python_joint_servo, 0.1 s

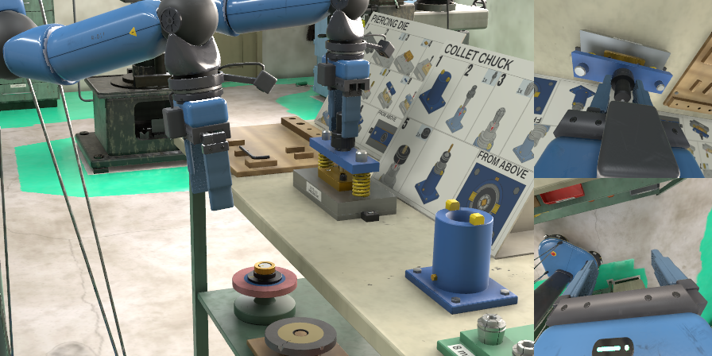R joints 8 19 88 1 -100 132, 574 -283 139, 13 -1 -99, 64 -76 9, 94. L joints -3 28 71 0 -99 -133, 602 189 121, 0 0 -100, -69 72 0, 41. Torso joints 830. Base. Camera 1061 -1270 489, -37 88 -29, 92 38 0
right.servo_j([0.141, 0.340, 1.530, 0.010, -1.744, 2.299])
right.gripper.move(0.094)
left.servo_j([-0.050, 0.491, 1.243, 0.003, -1.734, -2.329])
left.gripper.move(0.041)
torso.move(0.830)
base.move(0.000, 0.000, 0.000)

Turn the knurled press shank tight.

right.servo_j([0.141, 0.341, 1.529, 0.010, -1.743, 2.299])
left.servo_j([-0.050, 0.493, 1.239, 0.002, -1.733, -2.791])
left.gripper.move(0.031)
